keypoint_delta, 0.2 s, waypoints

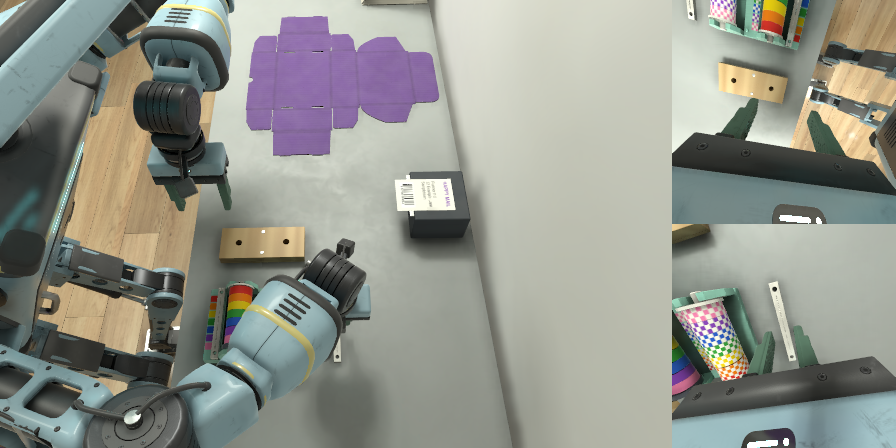R -10 831 307, 0 100 10, 100 0 2, 28. L -236 695 467, 1 100 -8, -100 0 -1, 69. Base. Camera 882, -1 85 52, 100 1 0

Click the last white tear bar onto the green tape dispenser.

R500519500 L500500500 B500500500
